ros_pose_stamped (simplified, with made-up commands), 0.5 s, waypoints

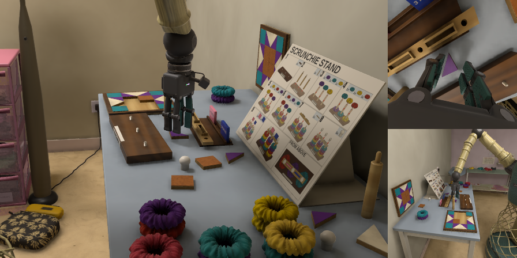R 683 -235 46, 0 0 -100, -91 -42 0, 43. Base. Camera 109 -1238 474, 49 79 -36, 85 -52 3
pose: {position: {x: 0.6829, y: -0.2350, z: 0.0462}, orientation: {x: 0.843, y: -0.537, z: 0.000, w: 0.001}}
gripper: {position: 0.0432}
base: {forward: 0.0000, left: 0.0000, turn_left: 0.000}

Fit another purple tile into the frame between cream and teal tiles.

pose: {position: {x: 0.6834, y: -0.2358, z: 0.0235}, orientation: {x: 0.841, y: -0.541, z: 0.000, w: 0.001}}
